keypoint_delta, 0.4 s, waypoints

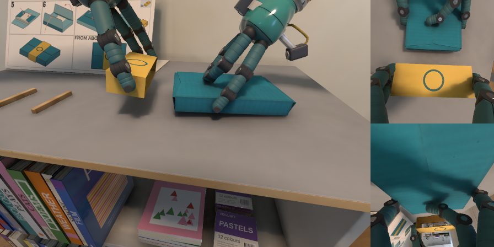R 45 101 298, -60 80 0, -5 -4 -100, 80, tips 0 -64 146, 12 71 147, -12 -4 136. L -74 71 291, 36 93 0, 1 0 -100, 126, tips 0 76 145, 12 -68 146, -12 -69 146. Base. Head 11 32. Camera 190, 0 52 85, 100 0 0

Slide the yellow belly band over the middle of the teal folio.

R500499500500500485501502514t500517502i500478505m500504503 L510501501491504514492504486t500496502i500506502m500502501 B500500500
